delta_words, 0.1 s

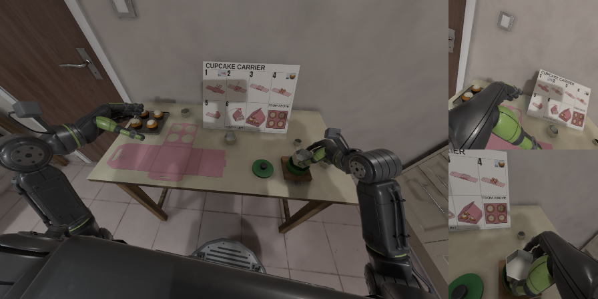R 295 439 326, -41 87 27, 57 1 82, 37, tips 15 10 124, 15 80 125, 6 45 63, -10 43 55, -22 42 51. L -247 287 340, 82 46 33, 29 16 -95, 96, tips 15 12 123, 21 -106 124, 4 -106 125, -13 -107 122, -28 -104 102. Base. Head 10 51. Camera 533, 0 78 63, 100 0 0

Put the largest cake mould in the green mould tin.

R left 1 down 1 near 1 tipaway 0 close 15t501516498i501486498m500500500r500499500l500500500 L right 0 B500500500
